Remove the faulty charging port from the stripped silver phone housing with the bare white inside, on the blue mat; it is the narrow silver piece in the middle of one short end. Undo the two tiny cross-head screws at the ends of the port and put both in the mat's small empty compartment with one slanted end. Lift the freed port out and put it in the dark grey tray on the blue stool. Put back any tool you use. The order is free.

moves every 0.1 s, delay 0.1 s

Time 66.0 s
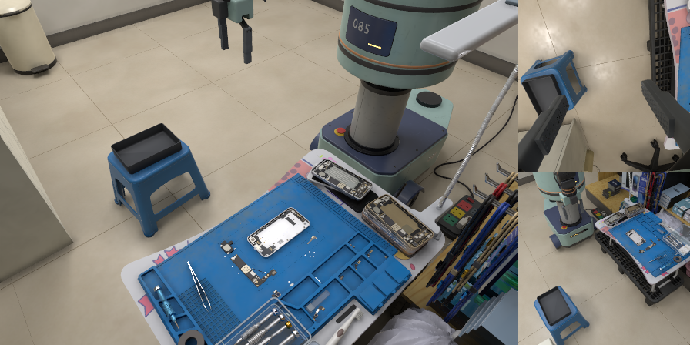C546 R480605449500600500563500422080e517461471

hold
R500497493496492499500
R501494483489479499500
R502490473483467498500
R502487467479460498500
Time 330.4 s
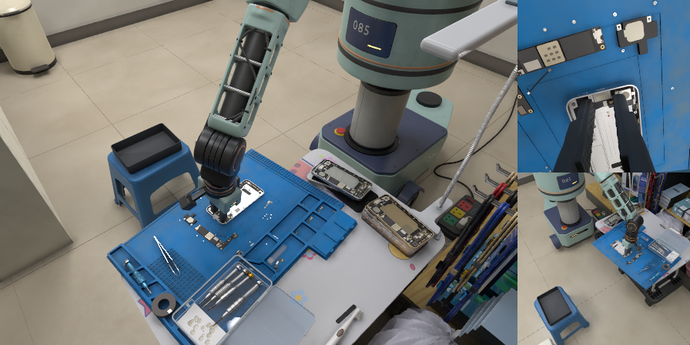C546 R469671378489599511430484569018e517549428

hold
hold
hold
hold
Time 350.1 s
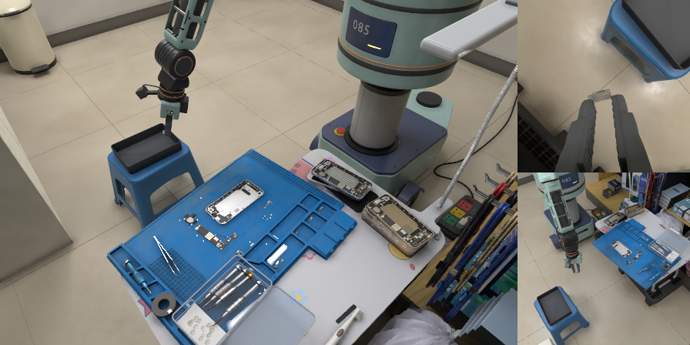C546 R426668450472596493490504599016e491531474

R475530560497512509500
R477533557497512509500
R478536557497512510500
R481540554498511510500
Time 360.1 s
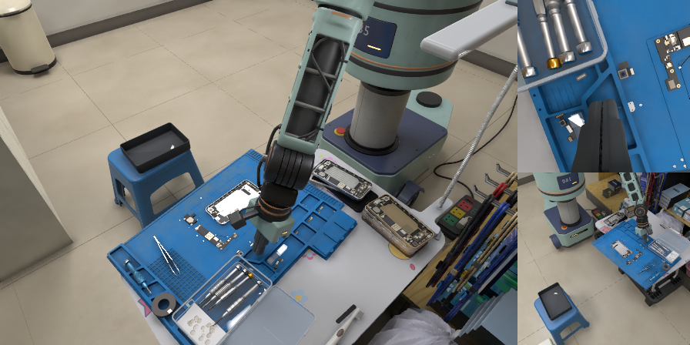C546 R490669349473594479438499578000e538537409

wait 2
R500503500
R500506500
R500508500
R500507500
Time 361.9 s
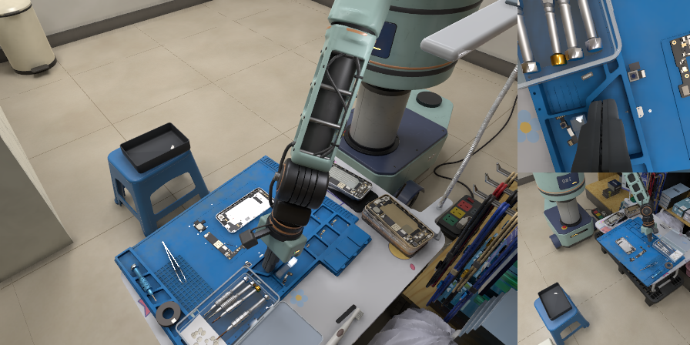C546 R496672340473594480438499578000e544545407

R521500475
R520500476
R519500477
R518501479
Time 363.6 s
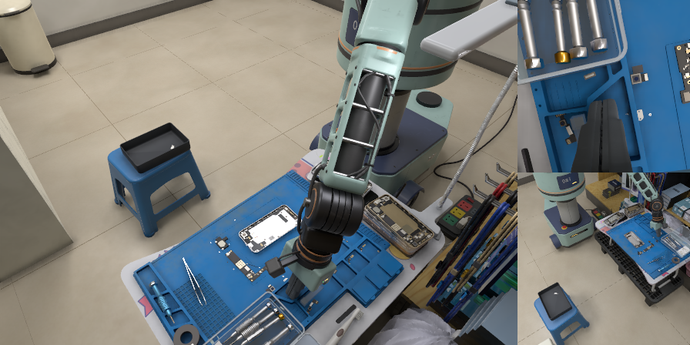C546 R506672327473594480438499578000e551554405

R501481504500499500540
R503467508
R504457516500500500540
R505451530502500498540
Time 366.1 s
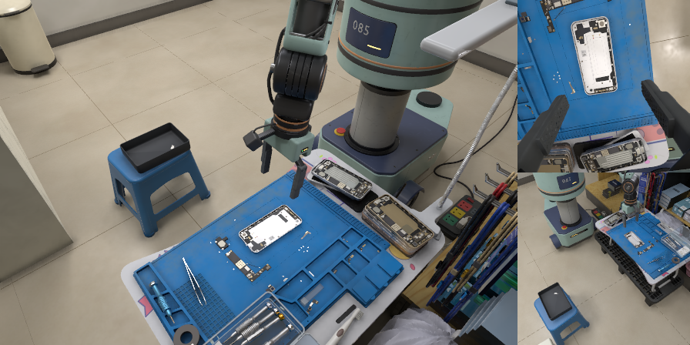C546 R503638374488599492437499578079e533495419

done
